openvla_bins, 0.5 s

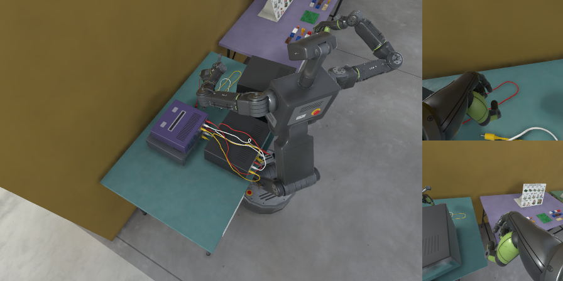R 610 -596 1484, -39 60 70, -37 -79 48, 11, tips 17 29 106, 17 65 108, 6 43 74, -10 40 66, -21 39 59. L -23 -438 1775, 11 19 98, 98 14 -13, 11, tips 18 -28 106, 18 -65 107, 6 -44 74, -10 -40 66, -21 -39 59. Base. Camera 1391, 0 -51 -86

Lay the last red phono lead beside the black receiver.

128 128 128 128 128 128 29 128 128 128 128 128 128 128 128 128 128 128 128 128 128 128 128 148 165 129 127 125 31 128 128 128 128 128 128 128 128 128 128 128 128 128 128 128 128 128 128
